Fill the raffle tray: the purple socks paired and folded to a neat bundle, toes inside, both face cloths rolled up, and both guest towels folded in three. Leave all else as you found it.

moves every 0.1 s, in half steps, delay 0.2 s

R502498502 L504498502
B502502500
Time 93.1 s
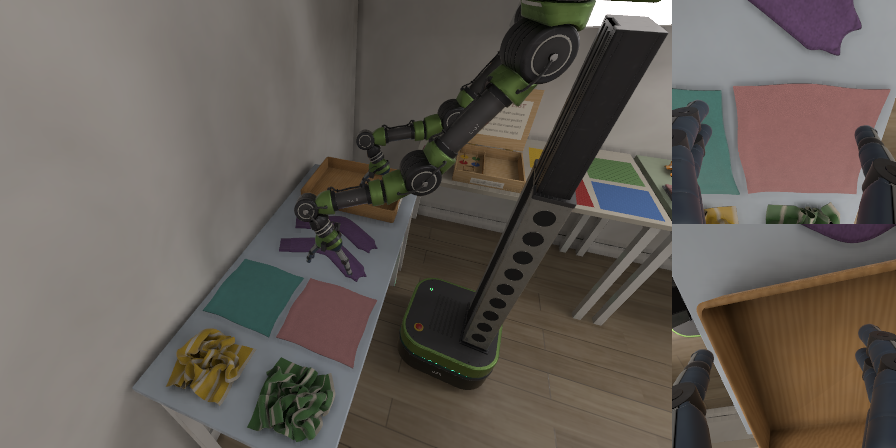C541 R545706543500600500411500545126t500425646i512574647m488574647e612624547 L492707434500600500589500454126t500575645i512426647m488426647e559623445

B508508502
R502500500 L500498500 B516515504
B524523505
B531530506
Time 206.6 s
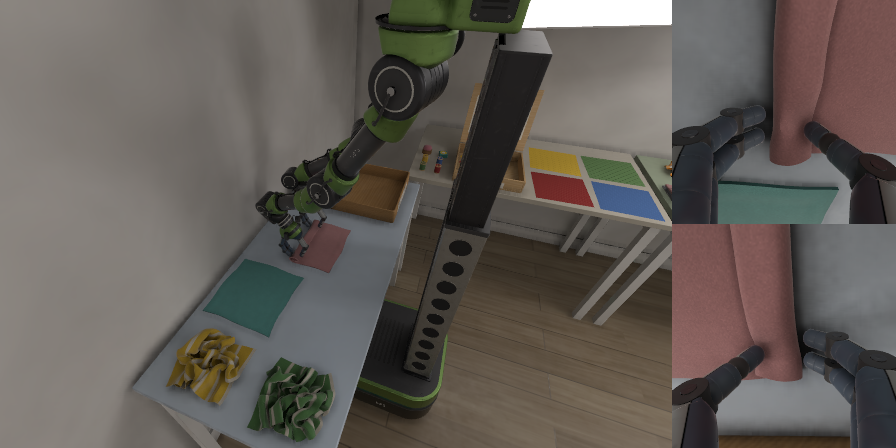C541 R475734518507600497407507537035t500474645i512526647m488525646e525629517 L457734474507600497593493463034t500527646i512475646m488475647e494629439

Rt500499501
hold
hold
hold
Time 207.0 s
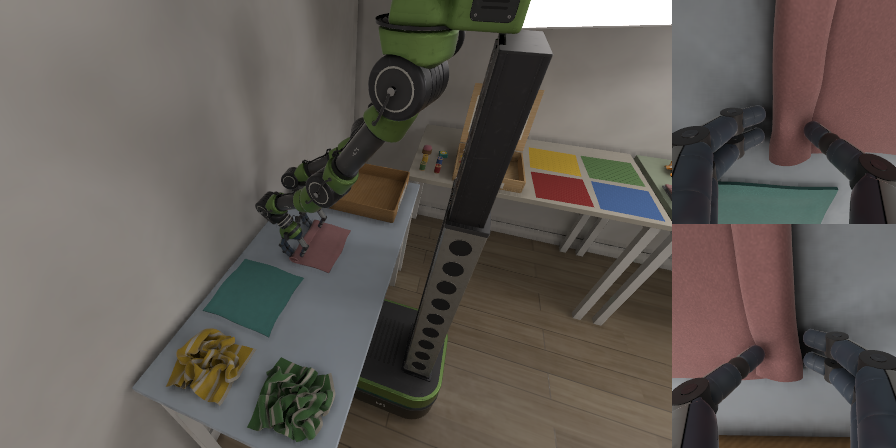C541 R475733518507600497407507537035t500473646i512526647m488525646e525629517 L458733474507600497593493463034t500527646i512475646m488475647e494629440

Lt500499500
R504498500
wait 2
Rt500500499
Rt500505499i500496500m500496500 Lt500495500i500503501m500505500
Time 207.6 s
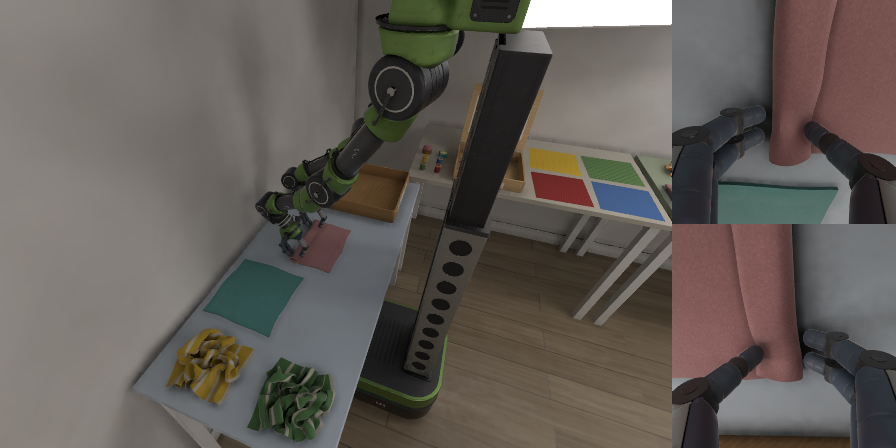C541 R475733518507600497407507537035t500473646i512526647m488525646e525629517 L458733474507600497593493463034t500526646i512475646m488475647e494629439

R504500500t500513500i500488500m500489500 L504500498t500488500i500511500m500512500
R506500497500500502500i500488500m500489500 L507500495500500502500t500494500i500505500m500505500
R508498497500500504500t500503499i500497499m500497499 L509498495500500504500t500494498i500505498m500505498
R511498495503500510500t500510496i500491497m500491497 L511498495503500510500t500488495i500509497m500510496
R513498494506500517500t500516493i500487495m500487496 L513498494506500517500t500483493i500514496m500514495
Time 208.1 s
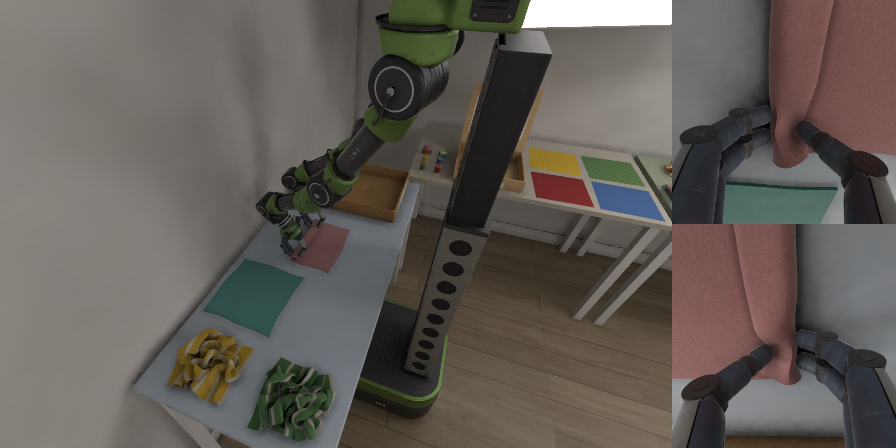C541 R475733517506600498407507537016t500483646i512516647m488516646e527630517 L458733474506600497593493463019t500519645i512482646m488482647e495630438

R515496494511500525500t500516494i500487496m500487496 L515496494511500525500
R517494494514500535500t500511495 L519496492514500533500i500508497
R517494494517500540500 L519496492517500540500i500506498m500508498
R517494494517500542500m500492497 L517496492517500544500
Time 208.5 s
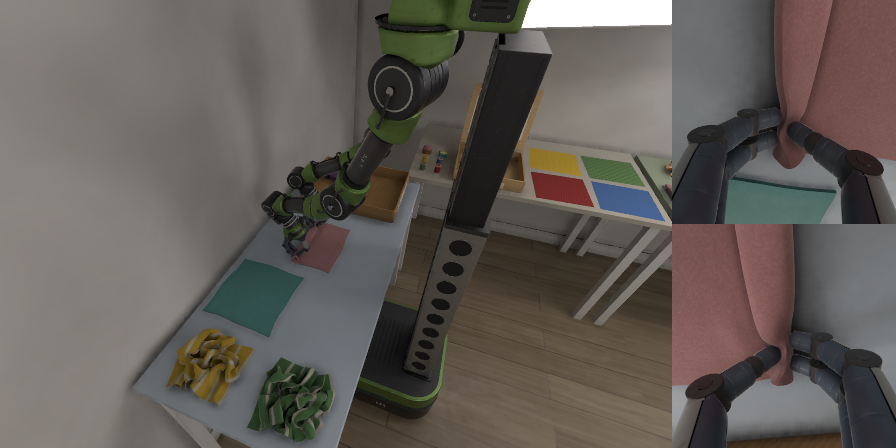C541 R477733517493600503407493537005t500489643i512512645m488511645e541637515 L460733474494600503593507463004t500511643i512490644m488489644e508637430

R515496494517500544500t500510496 L515496494517500544500
R514496496517500544500 L511496495517500544500
R512496497517500544500 L511496495517500544500
R511494495517500544500 L511496495517500544500m500509497
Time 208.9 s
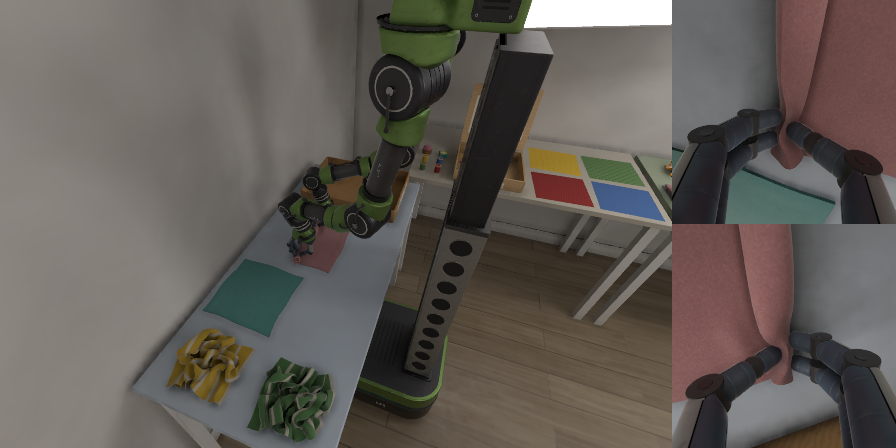C541 R479732516469594513413466535005t500490643i512512645m488511645e561643512 L461732473469594512587534465004t500510642i512490644m488488645e523643418

R513494494517500544500t500509497 L513496494517500544500t500491497i500507498
R517496494517500546500t500508497i500491497m500492497 L515496492517500544500
R517498494517500546500 L517498492517500546500
R519498494517500546500t500507497i500492497 L519498492519500546500
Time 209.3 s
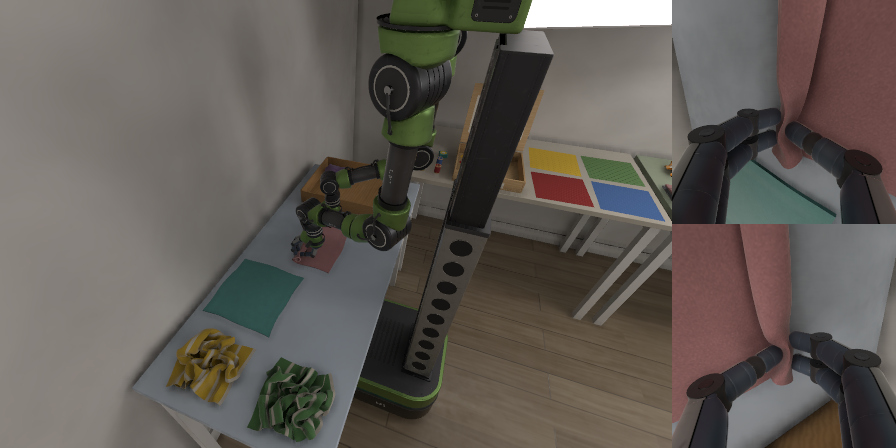C541 R480731516446581522424442530005t500490643i512512646m488512645e577643512 L463731472446581521576558470003t500509642i512489645m488488646e535643408

R519498492517500542500t500506498m500493497 L519498492519502542500t500493498i500507498m500509497
R515498494512498531500t500505499i500493498m500494498 L515498494513502529500t500494498i500506498m500508497
Rt500504499i500494498 Lt500495498i500505498m500507497
L504500500503500506500t500497499i500504498m500506498
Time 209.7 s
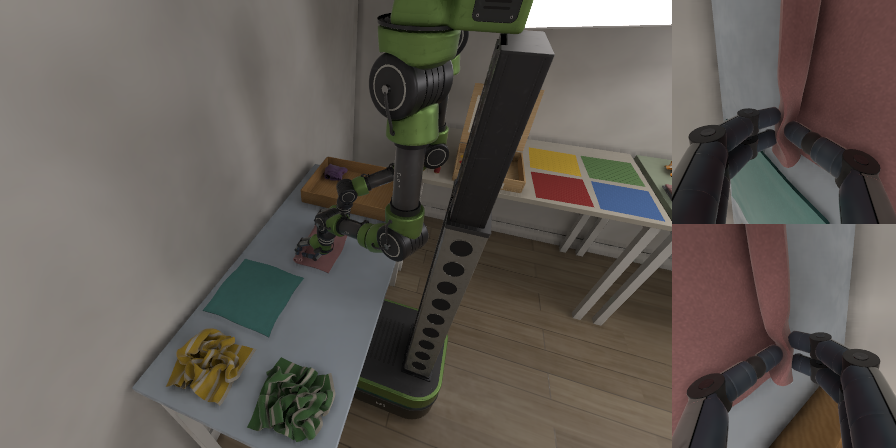C541 R483731515429564529441423524005t500490643i512512646m488512646e588643513 L465731471429564528559577476003t500509643i512489646m488488646e542643399

Rt500503499i500495498m500495498 L500500500t500498500i500503499m500505498
Rt500502500i500496499m500496499 Lt500499500i500502499m500504498
Rt500501500i500497499 Lt500499500m500504499
R502500498m500497499 Lt500500501i500501499m500503499
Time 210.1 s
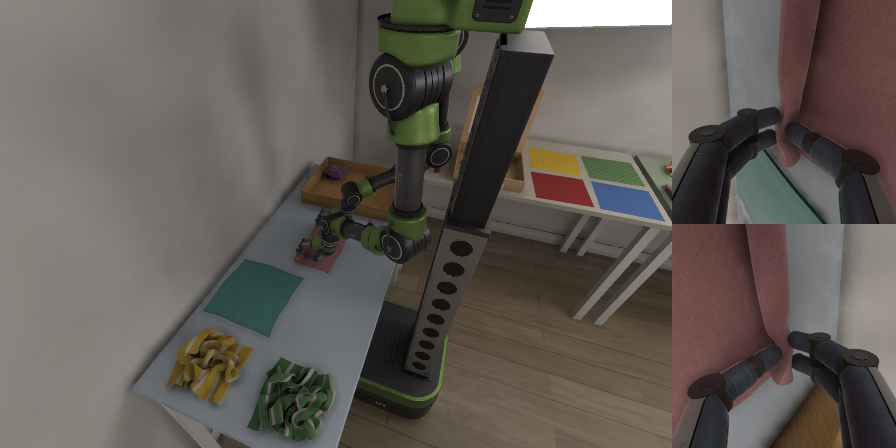C541 R483731515427561529443421523006t500489644i512512646m488512646e589642514 L465731471427562529558579477004t500510643i512488646m488488646e542642398

R502500498500500498500t500501500i500498499 L502498500500500498500i500501500m500502500
R502498498494500487500t500497501i500502500m500501500 L504498498495500489500t500504501i500497501m500498500
R504494498489502475500t500489501i500510500m500509500 L506496497489500477500t500512501i500490501m500490501
R506494495486500465500t500484501i500515501m500514500 L508496497486500465500t500516500i500486500m500485500
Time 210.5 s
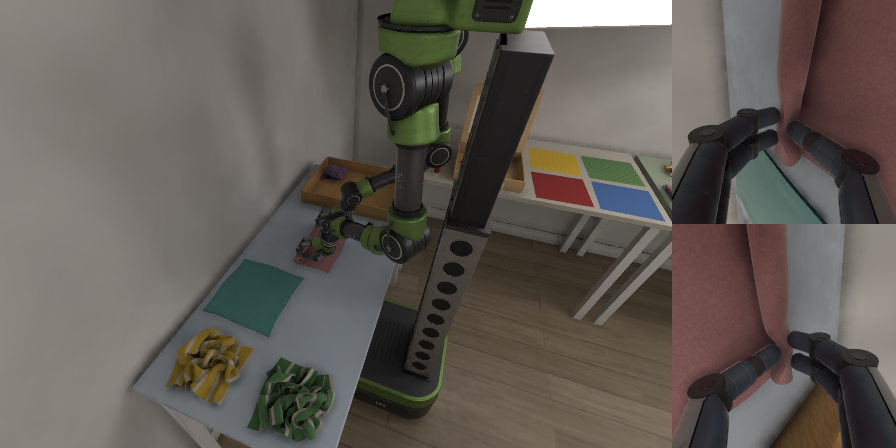C541 R483731514428563529441423523008t500488645i512512646m488513646e588642514 L466731471428563529559577477006t500512645i512487646m488488646e542642398

R507496495485500459500m500513500 L508496499485500459500t500513500i500488500m500487500
R506496495483500458500t500492500i500508500 L508496499483500458500
R506496497483500456500 L508496497483500456500t500505501
R506496497483500460500t500496500 L506496497483500460500t500504501
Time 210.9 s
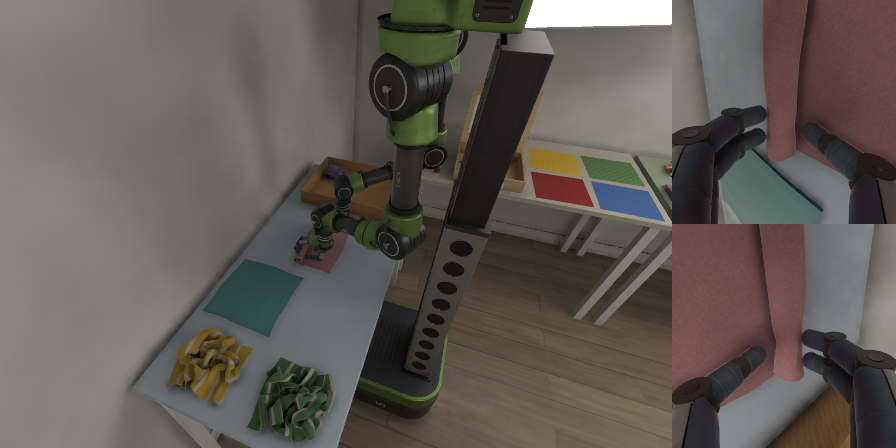C541 R484730514444580523426439530035t500474645i512526647m488526647e582643512 L467730471444579522574561471035t500526645i512474647m488474647e539643403

R506494499486500463500 L504494500486500463500t500504501i500499500
R504492500486500465500t500499500 L504492500486500465500
R502490500488500465500t500501500 L502490500486500465500t500501500
R498488500488500465500 L498486500486500465500t500499500
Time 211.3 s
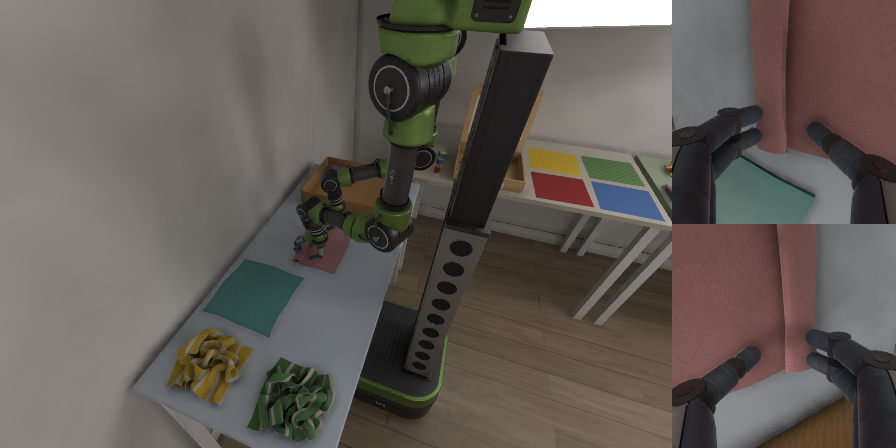C541 R485730513463592514415461534040t500470645i512527646m488528647e572643512 L468730470463592515585540466040t500530646i512473647m488473647e532643411

R494484501486500463500 L494484503486500463500
R490482503486500463500 L492482503486498463500t500498500
R490480503486500467500 L490482503486500467500
R494486503491500477500 L494486503491500477500
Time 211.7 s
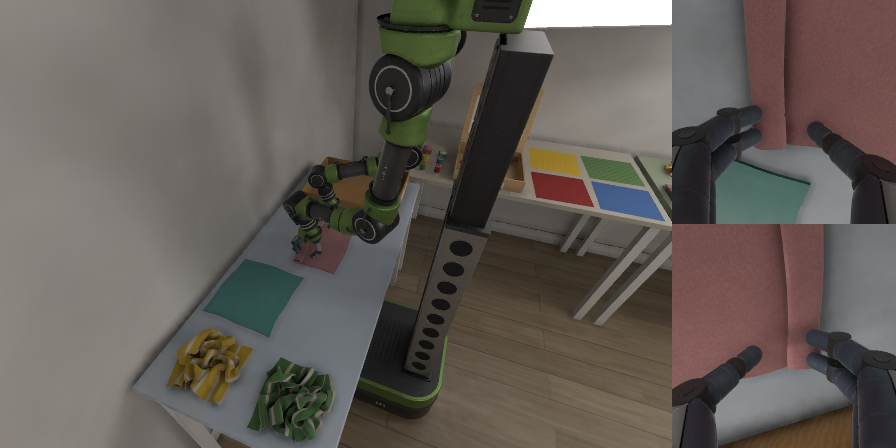C541 R485728513483598506409482536039t500471645i512527646m488528647e560642512 L468728470483598507591518464039t500529646i512473647m488473647e522642419

hold
R502496500
hold
hold
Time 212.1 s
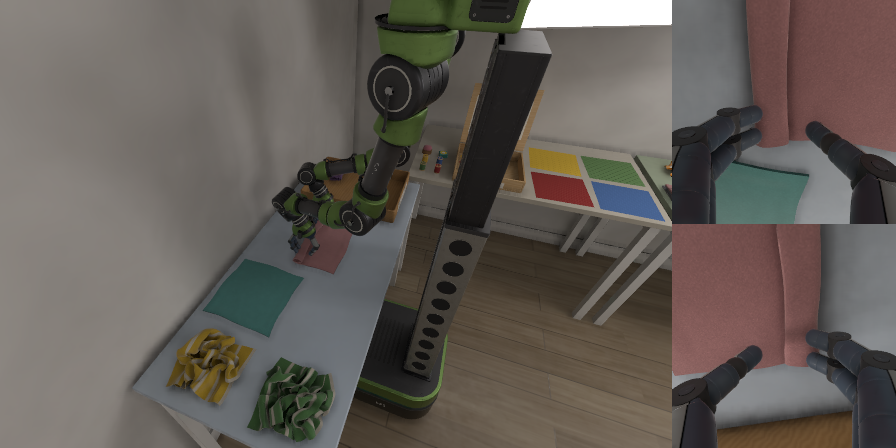C541 R484727514493600502407493537039t500471645i512527646m488528647e553641513 L467726471494600503593507463038t500528646i512473647m488473647e517641423

hold
hold
hold
R500500500 L500500500
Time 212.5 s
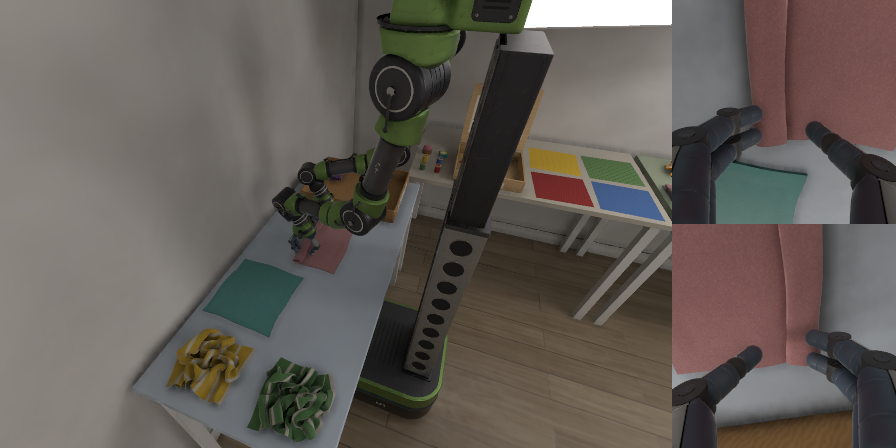C541 R484726514494600503407493537039t500471645i512527646m488528647e553641513 L467726471494600503593507463038t500528646i512473647m488473647e517641423

R500500500
hold
hold
R487500506500500498500 L492500503498500498500t500499500
R471500511t500504499i500497499m500497499 L483502506t500495499i500503500m500503500
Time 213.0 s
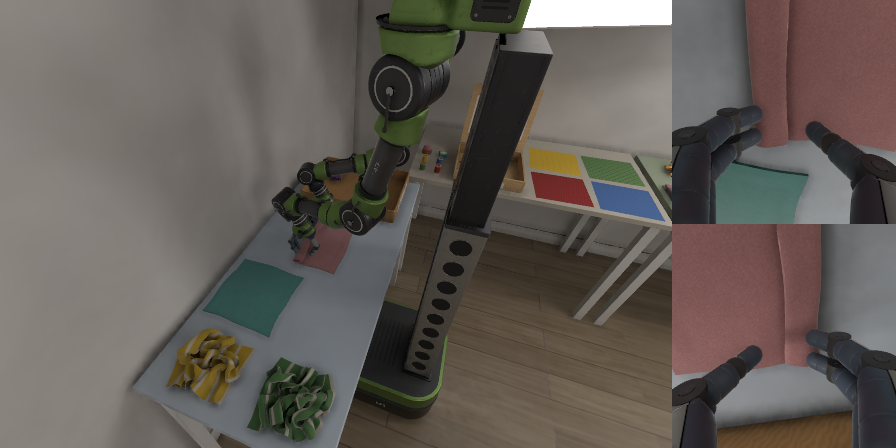C541 R484727514494600503407493537039t500471645i512527646m488528647e553641513 L467727471493600503593507463038t500528646i512473647m488473647e517641423

R461502514498500498500t500502500i500498500m500498500 L473502511t500498500i500502500m500502500
R465504514t500505499i500496499m500496499 L471504511
R475506511498500496500t500500501i500500501m500500501 L479506508500500496500t500501500
R487510506499500494500 L491510505497500494500
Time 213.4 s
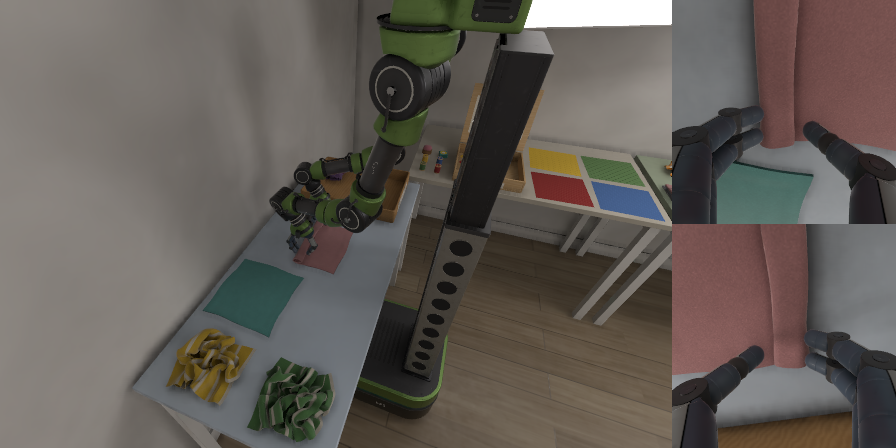C541 R479727516495600502407494537035t500474645i512526646m488526646e545639514 L464727472494600502593506463034t500526646i512474647m488474647e512639426

R496512500497500492500 L496512502497500492500
R500514500497500492500t500499500 L498514500497500492500
R500512500497500492500 L498514500497500492500
R502512500497500492500 L500512500497500492500
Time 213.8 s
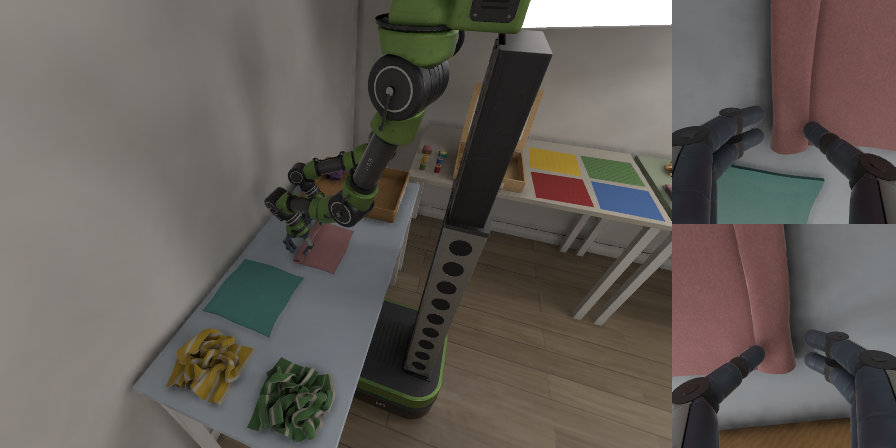C541 R477729517498600500407498537035t500474646i512526647m488526647e539636515 L462729473498600500593502463035t500526646i512474647m488475647e508637430

R500512500497500492500 L500512500497500492500
R500512500497500492500 L502512500497500492500
R500512500497500492500 L500512500497500492500
R502510500497500492500 L502510498497500492500
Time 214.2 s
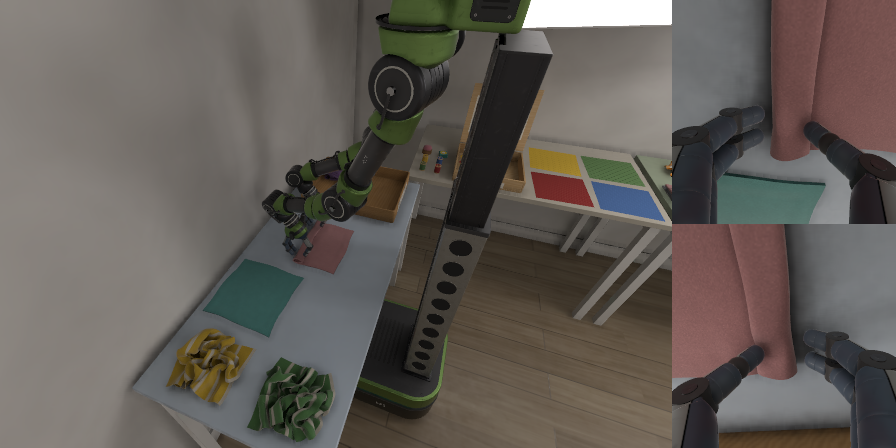C541 R477732517503600499407503537036t500473646i512526647m488526647e533634516 L461732473503600499593497463035t500526646i512474647m488475647e503635433

R502506500 L502506498
R502502500
hold
hold
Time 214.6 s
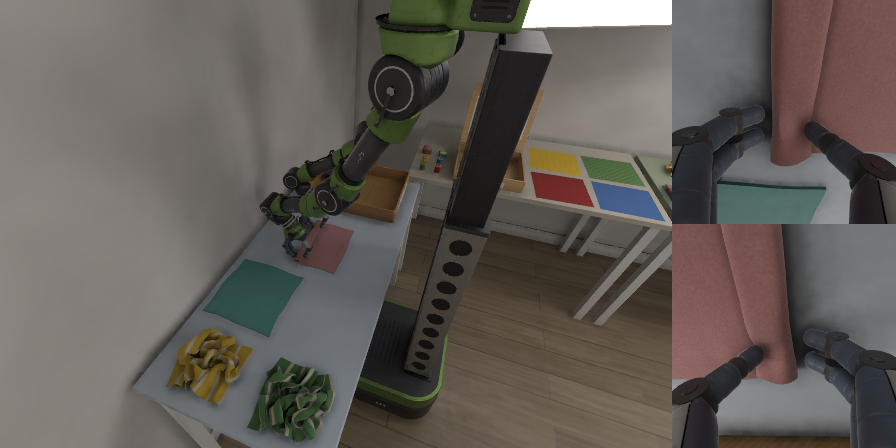C541 R476733517507600497407507537036t500473646i512526647m488526647e528631517 L461733473507600497593493463035t500526645i512474647m488475647e499633436

hold
hold
Lt500501500
hold
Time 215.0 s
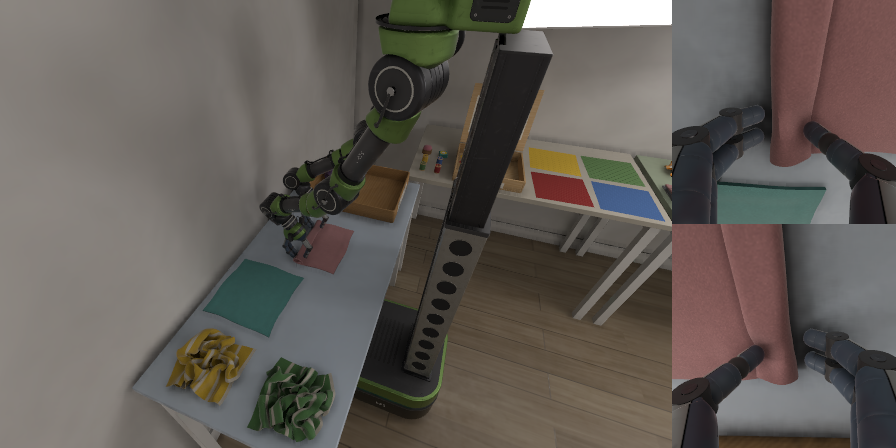C541 R477734517507600497407508537036t500473645i512526647m488526647e528631517 L461734473507600497593493463035t500527645i512474647m488475647e499633436

R504498498
hold
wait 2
R506500499t500504500i500495500m500495500 L506498497t500496500i500504500m500504500
R508500499t500512500i500487500m500487500 L508498497t500488500i500512500m500512500
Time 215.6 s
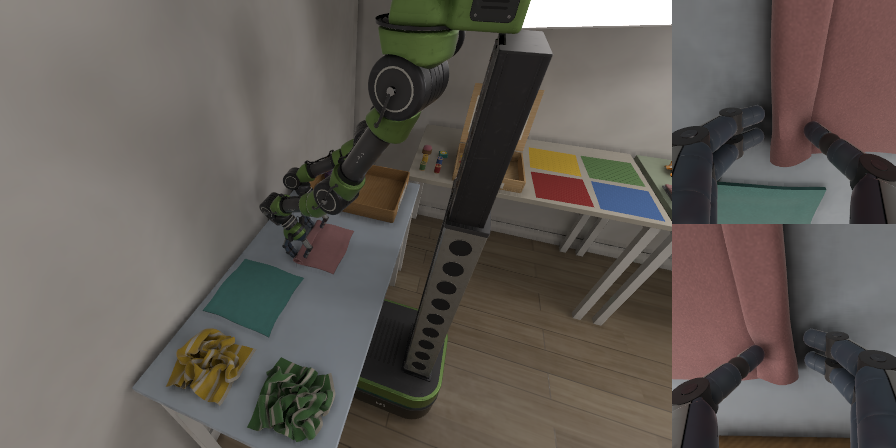C541 R477733517507600497407508537036t500473645i512526647m488526647e528631517 L461734473507600497593493463035t500527645i512474647m488475647e499633436

R510498497500500504500t500509500i500491500m500491500 L512498497502498504500i500512500m500512500
R510498497503500510500t500505499i500496499m500495499 L512498497503498510500t500497499i500502499m500502499
R511496495508500517500t500511496i500491497m500491497 L511496495506500517500t500491497i500507498m500507498
R513496494511500527500t500516493i500487495m500486495 L513496492509500525500t500485494i500512496m500512496
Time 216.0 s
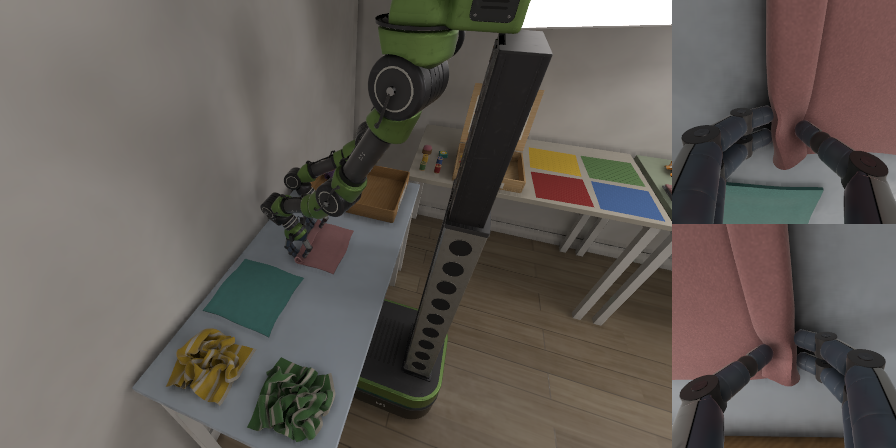C541 R478733516505600498407506537018t500482645i512517647m488517647e532633516 L463733473505600498593495464017t500518646i512483647m488483647e502635434

R517494494514500535500t500515494i500488496 L515494492514500533500t500484494i500514496m500514496
R517494494515500541500i500490497 L517494494517500540500m500510497
R517494494517500542500 L517494494517500544500t500489496m500509497
R515496494517500544500m500492497 L515496494517500544500
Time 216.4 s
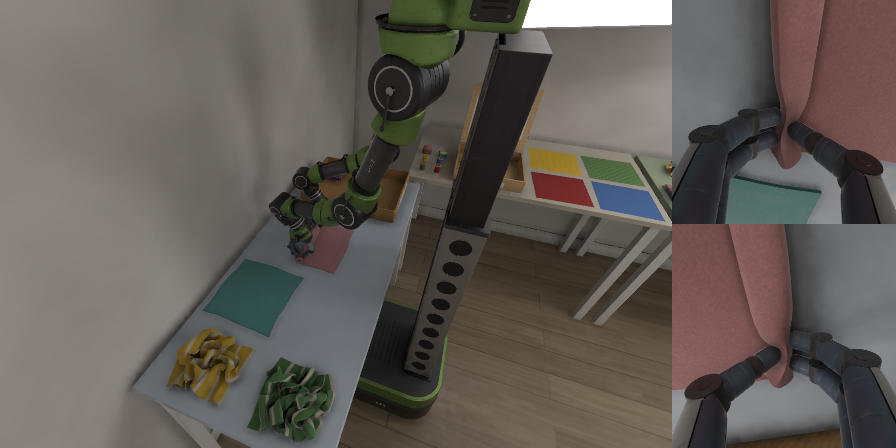C541 R479733516487599505408487537005t500489643i512512645m488511645e549640513 L464733472488599505592513464005t500511643i512490645m488489645e516641424

R514496496517500544500 L513496494517500544500t500490496
R512496497517500544500 L511496495517500544500t500491497i500507498m500509497
R513494494517500544500t500509497m500492497 L513496494517500544500t500493497i500506498m500508497
R515494494517500544500t500508497i500491496 L515496494517500544500t500494498i500506498m500507498
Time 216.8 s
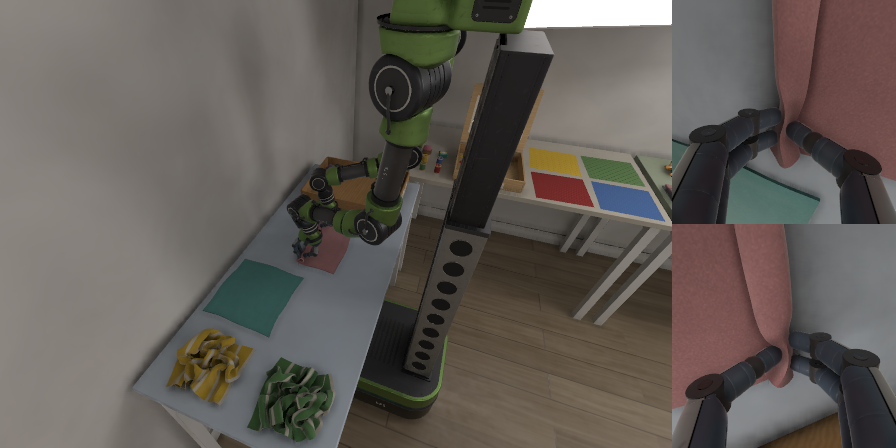C541 R481732515463592515415460534005t500490643i512512646m488511645e567643512 L466732471463592514585540466004t500510643i512489645m488488646e530643413

R519496494517500546500m500493497 L519496492517500544500t500495498i500505498m500506498
R523496491517500546500t500507498i500492497 L521496492517500544500t500496499i500504499
R525498491517500544500t500506498i500493497m500494498 L523496489519502546500t500497499i500503499m500505498
R525498491515500543500 L525498491517502542500t500498500
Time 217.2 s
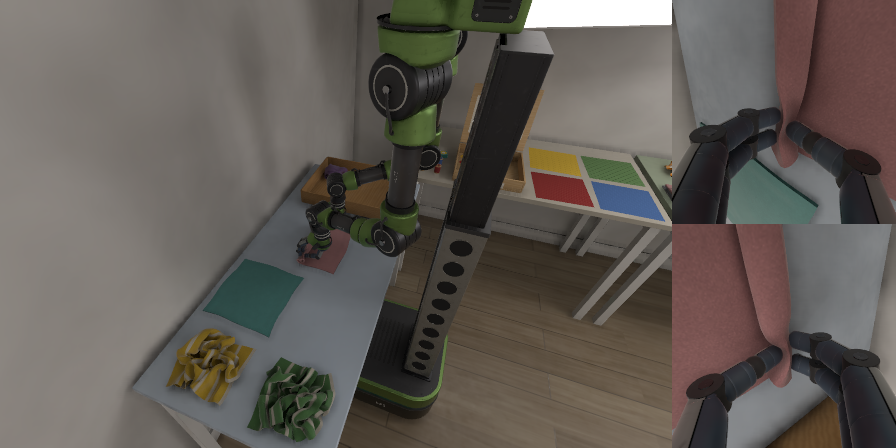C541 R483731514441577524428436528004t500490643i512512646m488511645e583643512 L468731470441577522572564472005t500510643i512489646m488488646e540643402

R517498492512500531500t500505499i500495498m500494498 L519498494514502531500t500499500i500502499m500503499
Rt500503499i500496499m500495498
Lt500499500m500502499
Rt500502500i500497500m500496499 Lt500500501i500501500
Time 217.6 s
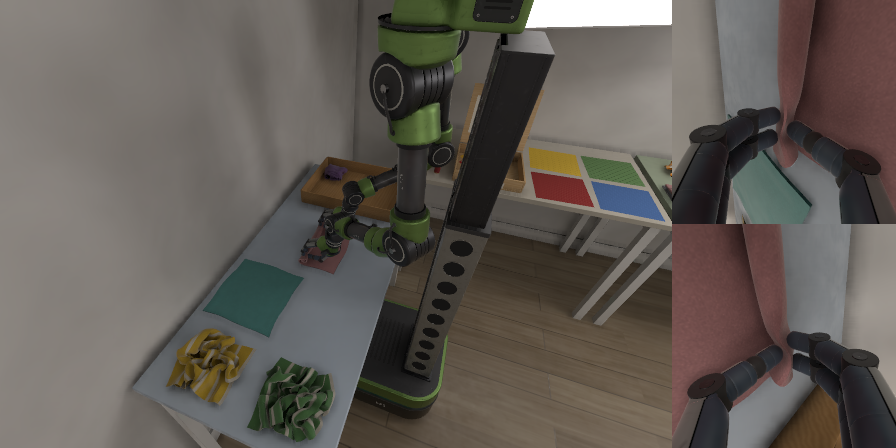C541 R486730513427562529442422523004t500490643i512511645m488512646e591642515 L471730469427562529558578477006t500511644i512488646m488488646e544642394

Rt500501500i500498499m500497499 Lm500501500
Rt500500501i500498499 Lt500501500
hold
Rt500499500i500499500m500498499
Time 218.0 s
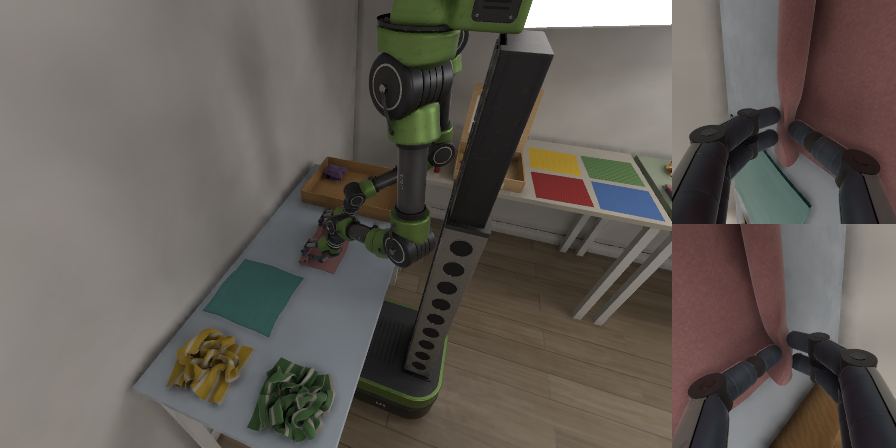C541 R486730513427562529443421523005t500489644i512511646m488512646e591642515 L471730469427562529557579477007t500512645i512488646m488488646e544642394

Ri500500501m500499500 Lt500499500
R504496500495500491500t500499500i500501500m500499500 L504496498495500491500t500500501i500499500m500499500
R508492499490498479500t500497500i500503500m500503500 L506492495491500477500t500502500i500497500m500497500
R510492497486498467500t500495501i500505500m500505500 L507492495488500467500t500504500i500495500m500495500
